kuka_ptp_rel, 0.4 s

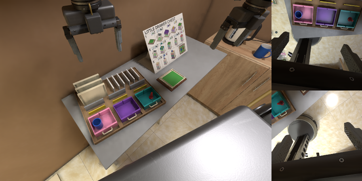R joints 1 126 4 111 -75 37 127, 361 -532 377, 5 8 -100, -13 -99 -8, 110. L joints 146 -13 -122 85 -44 58 -163, 452 -68 421, 0 0 -100, 0 -100 0, 110. Torso joints 825. Base. Camera 118 -31 643, 55 -26 -79, -42 -91 0

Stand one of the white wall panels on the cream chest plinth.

R: PTP_REL {A1 12.65, A2 -9.31, A3 -14.69, A4 -1.08, A5 0.35, A6 -3.44, A7 0.73}
L: PTP_REL {A1 -0.08, A2 0.08, A3 0.00, A4 0.13, A5 0.02, A6 -0.14, A7 0.02}
